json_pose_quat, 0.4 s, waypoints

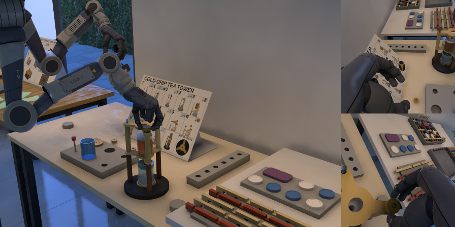R 468 -316 268, 0 0 -100, 88 -48 0, 28, tips 14 24 124, 24 65 125, 6 69 125, -11 42 56, -22 42 51. L 462 158 396, -24 -35 -91, -82 58 0, 32, tips 15 -24 124, 24 -70 125, 6 -70 125, -10 -40 66, -21 -39 60. Base. Camera 131 -1523 772, 31 89 -35, 94 -33 -2
{"right": {"position": [0.468, -0.316, 0.268], "rotation": [0.000, -0.861, -0.508, -0.001], "gripper": 0.028, "thumb": [0.014, 0.024, 0.124], "index": [0.024, 0.065, 0.125], "middle": [0.006, 0.069, 0.125], "ring": [-0.011, 0.042, 0.056], "little": [-0.022, 0.042, 0.051]}, "left": {"position": [0.462, 0.158, 0.396], "rotation": [0.193, 0.449, -0.867, 0.101], "gripper": 0.032, "thumb": [0.015, -0.024, 0.124], "index": [0.024, -0.070, 0.125], "middle": [0.006, -0.070, 0.125], "ring": [-0.010, -0.040, 0.066], "little": [-0.021, -0.039, 0.060]}, "base": [0.000, 0.000, 0.000]}

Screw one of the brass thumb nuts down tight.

{"right": {"position": [0.468, -0.314, 0.266], "rotation": [0.002, -0.571, -0.821, 0.003], "gripper": 0.031, "thumb": [0.015, 0.024, 0.124], "index": [0.024, 0.069, 0.125], "middle": [0.006, 0.070, 0.125], "ring": [-0.010, 0.042, 0.060], "little": [-0.022, 0.041, 0.055]}, "left": {"position": [0.463, 0.158, 0.396], "index": [0.024, -0.071, 0.125], "ring": [-0.010, -0.040, 0.065]}}
